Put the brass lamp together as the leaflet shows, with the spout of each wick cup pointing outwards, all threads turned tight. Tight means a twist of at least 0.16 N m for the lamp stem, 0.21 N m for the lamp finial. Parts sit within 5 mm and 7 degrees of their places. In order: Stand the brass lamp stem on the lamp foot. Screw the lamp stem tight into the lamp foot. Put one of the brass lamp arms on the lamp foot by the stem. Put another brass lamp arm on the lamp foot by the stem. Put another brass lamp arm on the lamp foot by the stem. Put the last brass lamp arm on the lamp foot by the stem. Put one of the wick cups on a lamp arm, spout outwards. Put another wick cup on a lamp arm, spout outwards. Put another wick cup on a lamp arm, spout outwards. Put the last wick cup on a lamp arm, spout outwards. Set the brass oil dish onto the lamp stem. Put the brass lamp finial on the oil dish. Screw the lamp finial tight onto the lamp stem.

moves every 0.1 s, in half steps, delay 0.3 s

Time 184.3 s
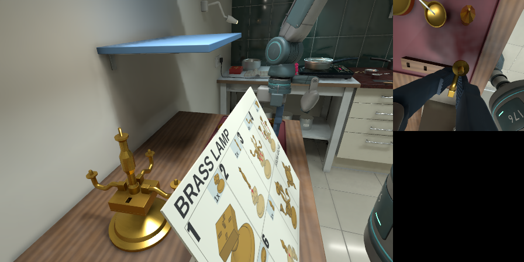C527 R556580399494599489589500454010e595435363

R443396483498554504500
R442398480497554506500
R439402474498554506500
R437408469497556505500
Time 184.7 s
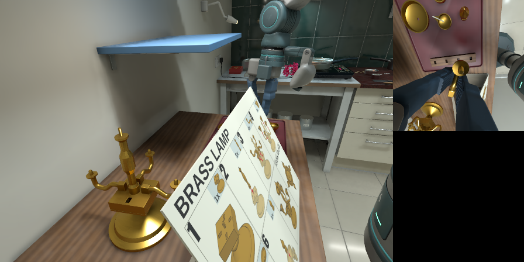C527 R545559397488599493565503424010e601428351

R435418460495558504500
R432430448494560504500
R436450431493560502500
R438472415492562499500
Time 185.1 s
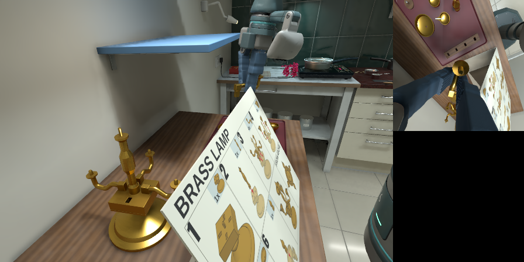C527 R532540391483599498530503405010e604424341

R442494407492560498500
R443506404492558499500
R442518405491556497500
R438524408493554496500
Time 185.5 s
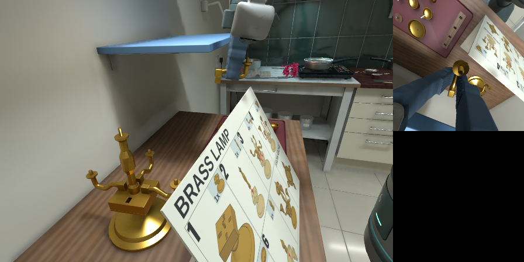C527 R517531374484599502482499402010e602424335

R434532412494550496500
R436538416494550497500
R437544419492552495500
R437548422494554495500
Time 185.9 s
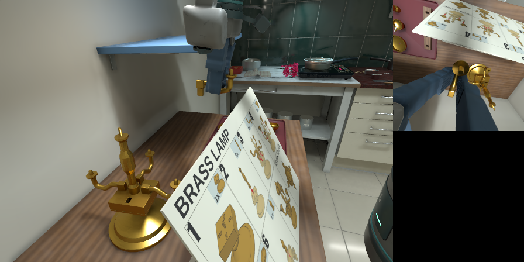C527 R505536358488599503450497413010e592427331

R435552424496556496500
R436552425495556496500
R435554429496558495500
R433556432498558496500
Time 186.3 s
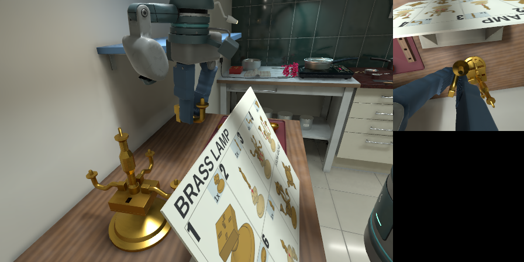C527 R490547339494600504419497442010e576435327

R430556436499560497500
R428556441500560500500
R429552457502556500500
R432546472502550502500
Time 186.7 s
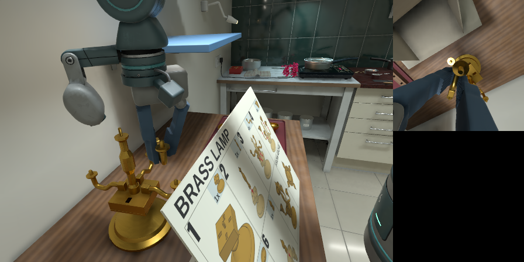C527 R477557326499600504403500475010e559448321

R444532490502538502500
R460522500502526502500
R479510505501516504500
R491504504
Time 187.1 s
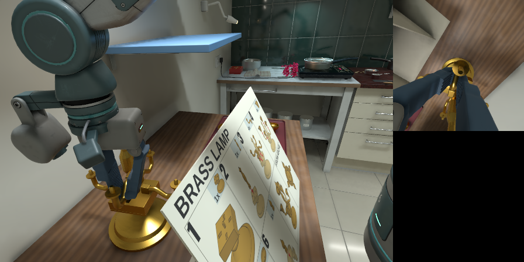C527 R463568318502600506401501513010e547464317

R498496502500502502500
hold
hold
hold
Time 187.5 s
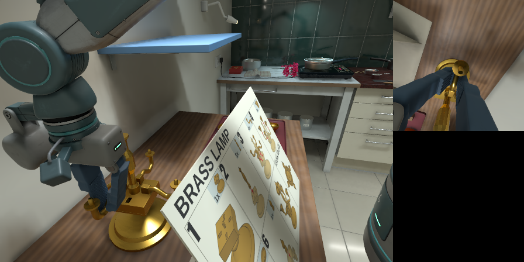C527 R458570318501600506403500522010e544467317

hold
hold
R505496503
R505496505
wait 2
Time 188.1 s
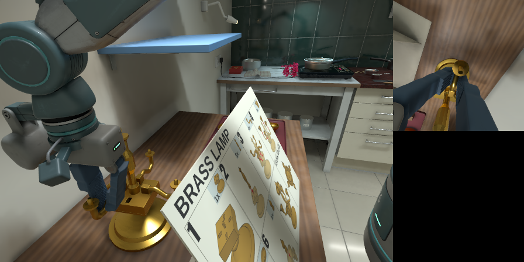C527 R458570318501600506403500523010e544467317

hold
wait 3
R508500506
R510504510
R511510514
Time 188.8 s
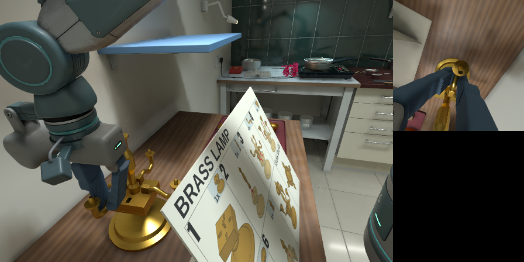C527 R458570319501600506403500523010e544467317

R510514510502500498500
R508516506
R505514503
R502508502
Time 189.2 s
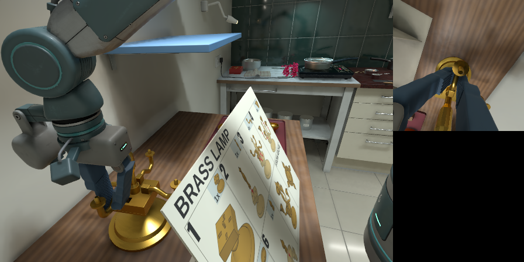C527 R459573321502600507403500522010e544467318

R502502502
R504500499
hold
hold
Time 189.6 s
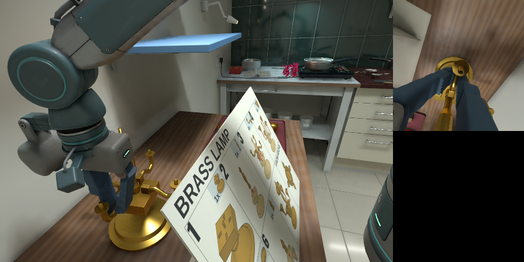C527 R459576321502600507403501522010e543469318

R504500499
R504504499
R504510499
R504514501
R504512501
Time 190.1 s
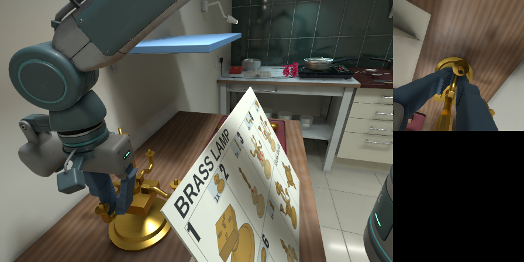C527 R459576321502600507403501522010e543469318

R504506501
hold
hold
R504498499500500500510
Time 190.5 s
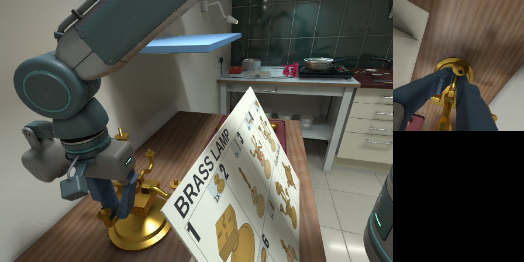C527 R459579321502600507403501522010e542470318

hold
hold
hold
hold
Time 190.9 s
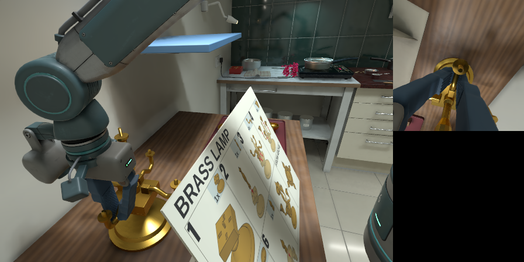C527 R459580321502600507402501522020e542470318

hold
R502496502
R500492502
R498476500
R498456498498500502536
R504436499
R515422501496502501500
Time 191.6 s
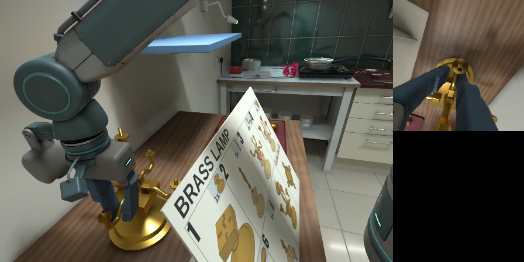C527 R459578321503600507403501522020e543470318

R530414508493504504500
R547412516489504507500
R562410526486504510500
R570412532482506511500
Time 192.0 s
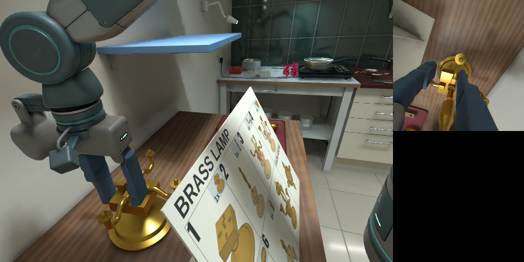C527 R461564321501600504403500523056e548461319

R572416541480508511500
R571420549480510511500
R570426557483512513500
R569430563483514513500
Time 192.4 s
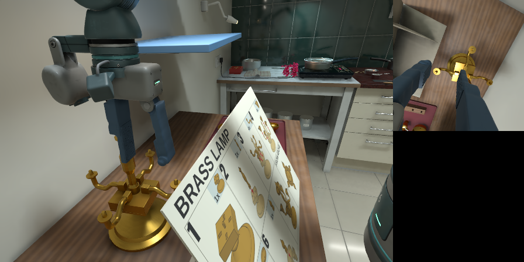C527 R474547328493599493404495528056e566442326

R572438567482516516500
R576446571483520517500
R581458572483522517500
R582466572485524517500
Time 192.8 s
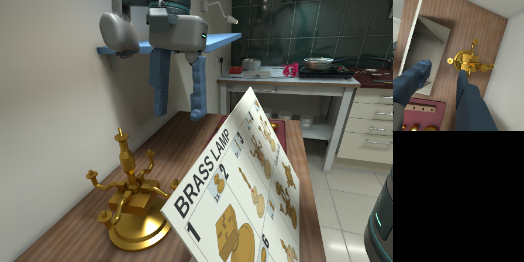C527 R490532342478596481409488540056e585430332

R586478573485526516500
R589484574486528516500
R588492575488530516500
R587498575488532515500
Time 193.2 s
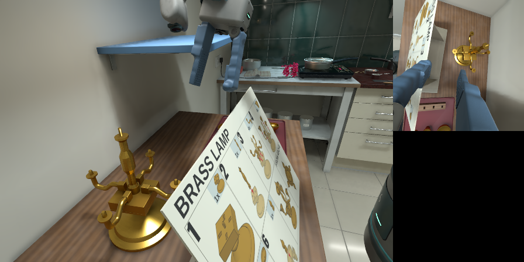C527 R505526355465590476418483555056e603423334

R584506576487532514500
R581516579490534513500
R575528580489536512500
R570540580489538511500
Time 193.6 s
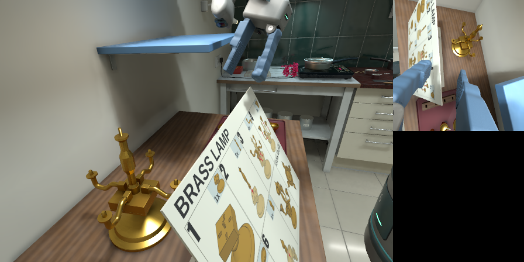C527 R524526373447582478437480575056e616420334

R562554580489538509500
R555564579488536509500
R547572577488534507500
R539576577488534505500
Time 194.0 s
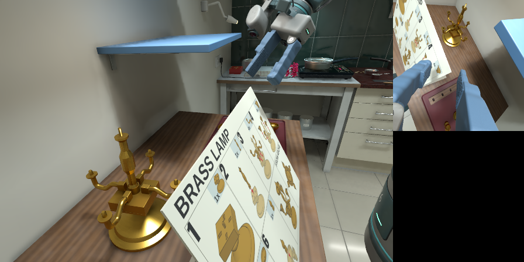C527 R537533387437576485458483589056e618421339

R532580577488532506500
R528582577489530506500
R524586579490528505500
R521586577492526506500
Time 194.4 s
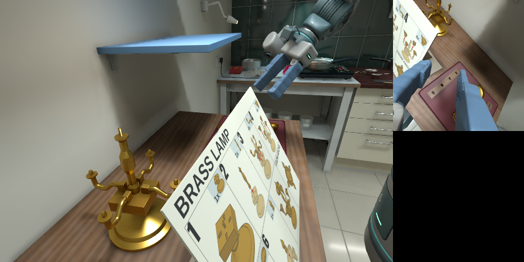C527 R546551406430571495484491598056e614426356

R518584576493524507500
R516584574495524508500
R512580569496522506500
R510572562496518506500
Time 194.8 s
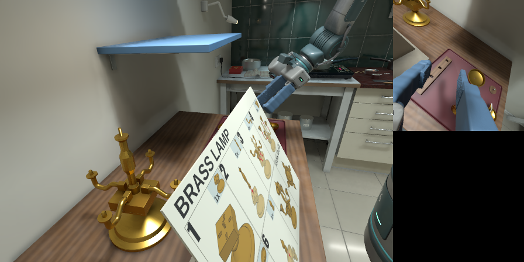C527 R550566420427568502500496600056e612438377

R506554548498514504500
R505538534500510504500
R502520518500506502500
R501510506
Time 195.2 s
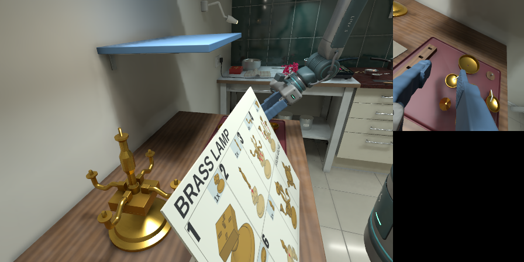C527 R552581433425565510513500599056e611451392

R500502500500502500500
hold
hold
hold
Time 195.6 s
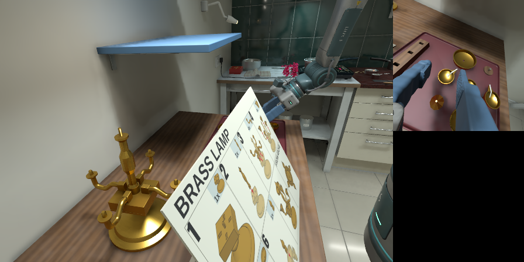C527 R552584436424564512516501599056e611454395

hold
R499498496
R499498494
R499498494
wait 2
R495504497
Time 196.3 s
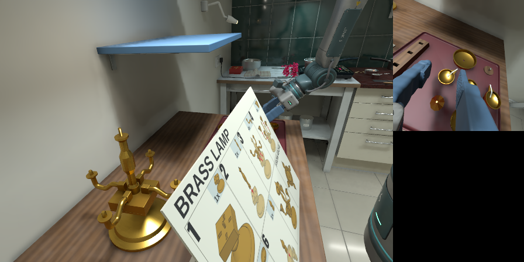C527 R552584436424564512516501599056e611454395

R491514495502502500500
R485528496
R482536499
R482540499
R484534498
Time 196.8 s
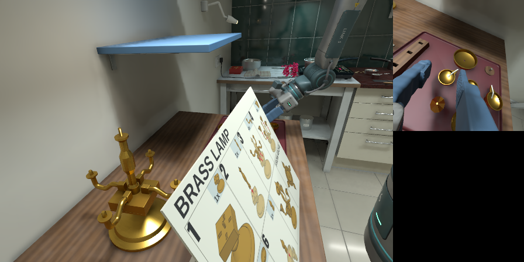C527 R551587435424564513517500599056e609457397

R489526496
R491516495
R495508495
R497502494
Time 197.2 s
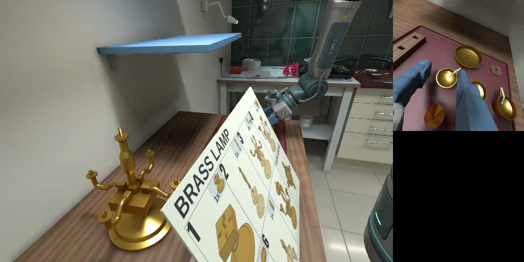C527 R547595436424564513517500599056e605463400

hold
hold
hold
R502498498500500500460
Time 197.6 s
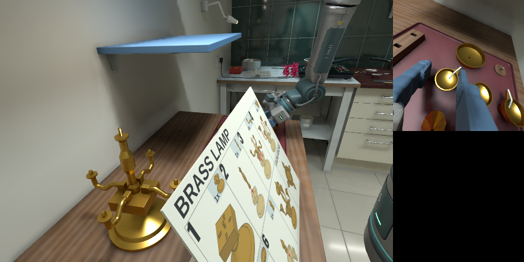C527 R546597435424564513517500599056e604464401

R502498498500500500460
R500498498500500500460
hold
R500496498502500500460
R502496498502500500490
R502496498500500500490
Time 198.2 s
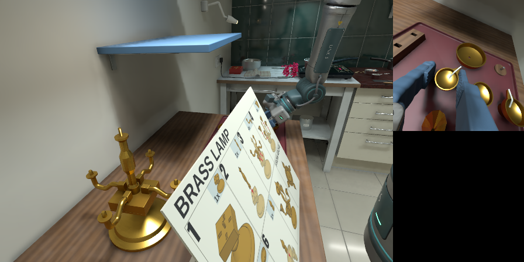C527 R546597435424564513517500599041e604465401

R502498498500500500490
hold
hold
hold
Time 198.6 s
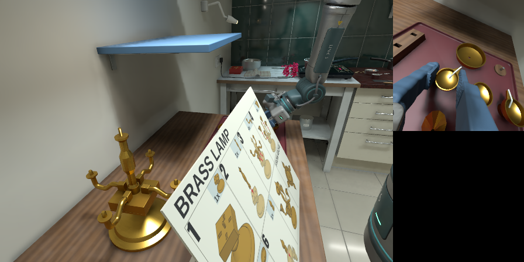C527 R546597435424564513516500599041e604464401

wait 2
R499488496
R499478494
R494456489
R489436477498498502500
R478416461496496503500
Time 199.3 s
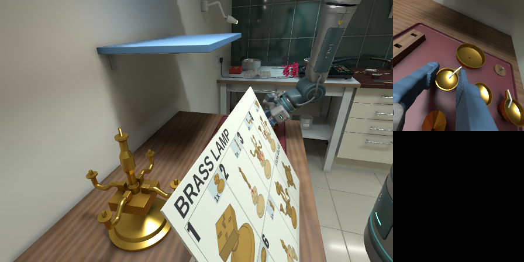C527 R546594435425564513517500599041e604463400

R472406448496494503500
R466400439496492503500
R464400437497492505500
R462402437495494505500
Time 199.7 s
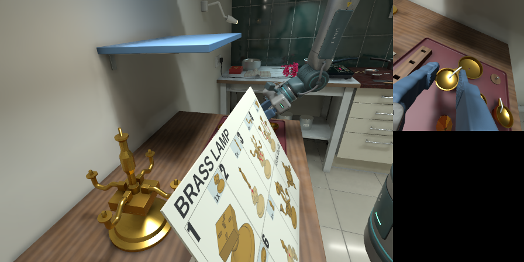C527 R542580429424564511515501599041e605450389

R462402435495494505500
R460404433497492505500
R457406434497492505500
R454410432497490505500
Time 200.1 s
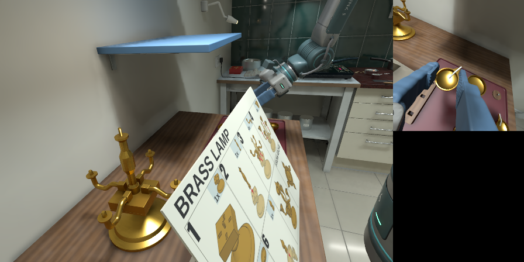C527 R535560416422562506511504599041e606436372

R453414428498490502500
R453422420502488502500
R453430411506484499500
R457442401510480499500
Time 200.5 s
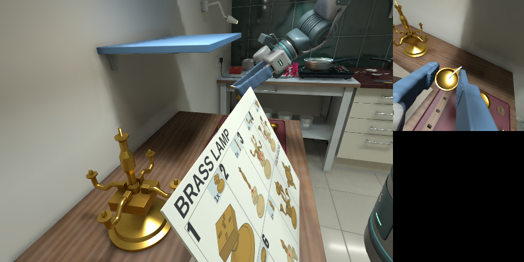C527 R526542402420561500505506600041e609427355

R460452398512478497500
R456460397514476496500
R449462401516474497500
R436460410520474499500
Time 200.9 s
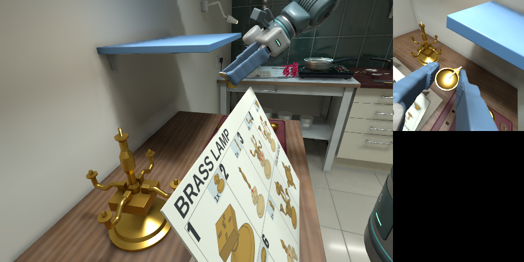C527 R516531383422562495493499600041e613422340

R425460421521476499500
R414464432519478500500
R406472440515480500500
R398484448511484501500
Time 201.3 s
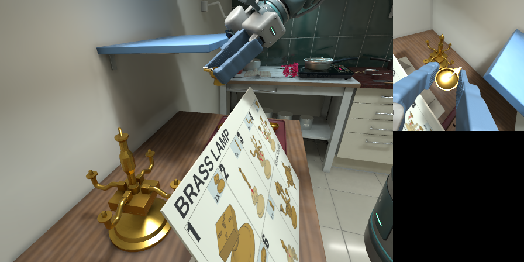C527 R503523365424565490476486596041e614420332

R394496454506488501500
R394512460502492501500
R395524465498494499500
R396536469496496499500
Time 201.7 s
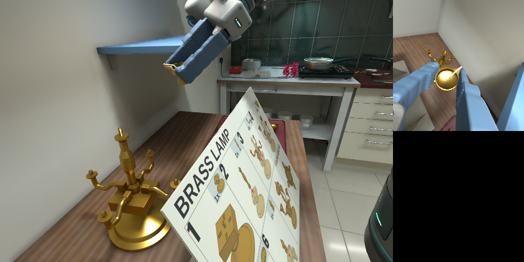C527 R483520354426566487465478591041e603423332

R399544473491498498500
R404554479488500499500
R409562487485500497500
R417574494482502495500
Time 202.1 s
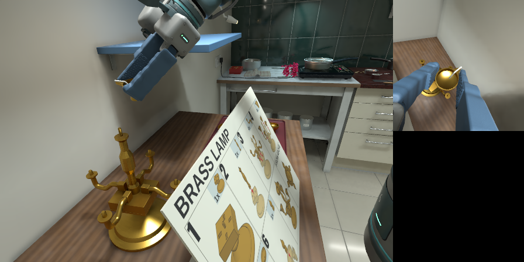C527 R461527347428567483461481590041e584431335

R428584501480502494500
R446588505480502495500
R461584509482502495500
R478568509486502496500
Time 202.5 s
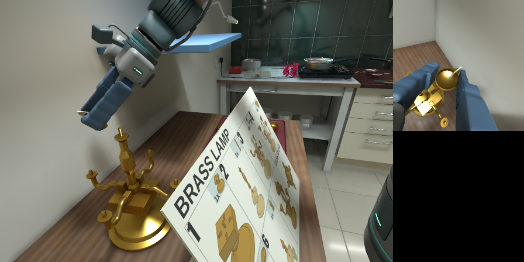C527 R441544344431568475461495592041e565445339

R491550507490500498500
R499528504
R501514503498500499500
hold
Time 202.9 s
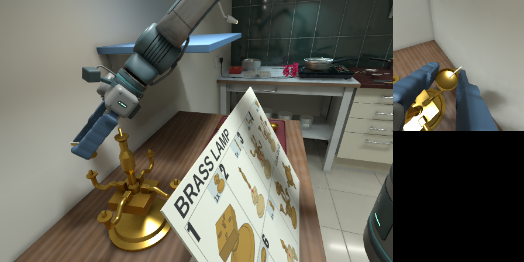C527 R436557345433567469461504592041e555457343

R504500501
hold
hold
hold
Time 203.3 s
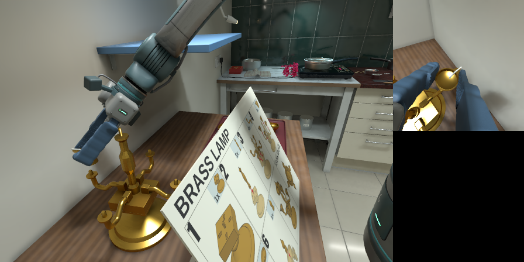C527 R436559345433567469461504592041e553459344

hold
R506496502
R507496503
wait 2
R504496501
hold
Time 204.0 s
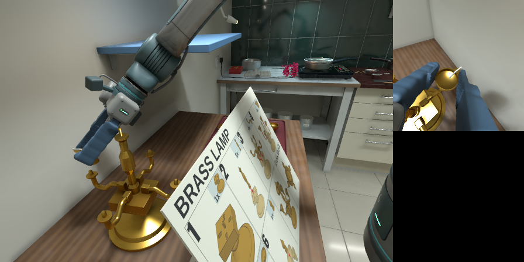C527 R437559346433567469461504592041e554458344

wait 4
R497500497
R491506495498502499500
R490514492
R492516493500502500500
R497514497
R503514499
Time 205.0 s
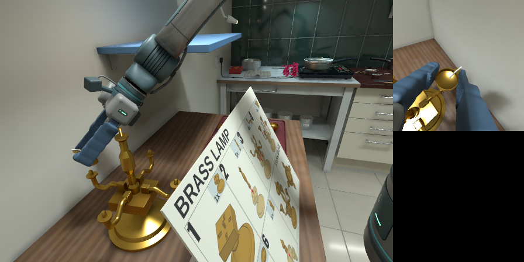C527 R435560345433568469462505592041e552460344

R506514500
R506514500
R506510500
hold
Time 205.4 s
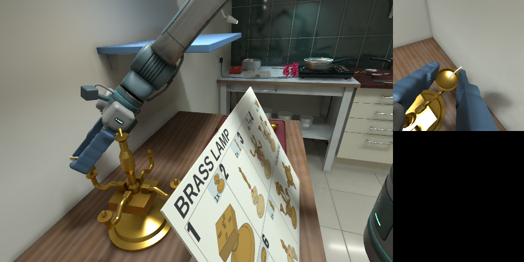C527 R434564344433568469463505593041e551462343

R506500500
hold
hold
R504498499
